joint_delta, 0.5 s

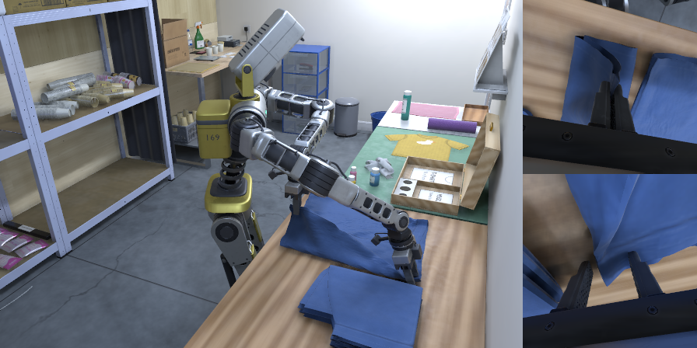R joints 82 51 -120 71 -101 39 -123, 544 -409 17, 33 -10 -94, 43 90 5, 46. L joints 84 -21 -104 95 83 -79 92, 210 -163 118, 0 0 -100, 42 91 0, 3. Torso joints 464. Base. Camera 115 -1470 893, -2 90 -44, 100 0 -3

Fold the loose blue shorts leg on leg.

R492496501492502493498460 L500500500499500500499497 B500500500
